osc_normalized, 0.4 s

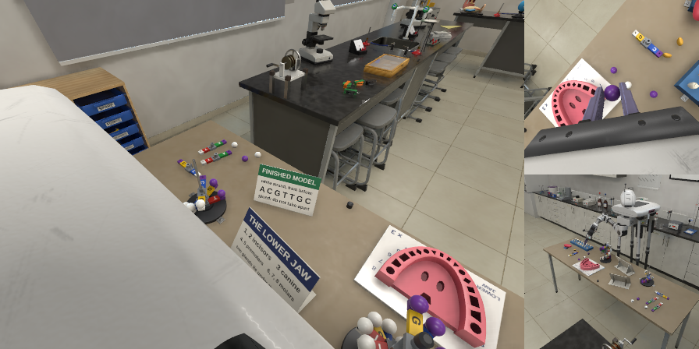R 634 -253 234, 41 -28 -87, -58 -81 -1, 28. Base. Head 44 43. Camera 230 57 660, 53 51 -68, 69 -72 0

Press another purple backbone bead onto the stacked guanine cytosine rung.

[0.000, 0.000, 0.000, 0.000, 0.000, 0.000, 0.55, 0.010, 0.418, -0.003, 0.000, 0.000]
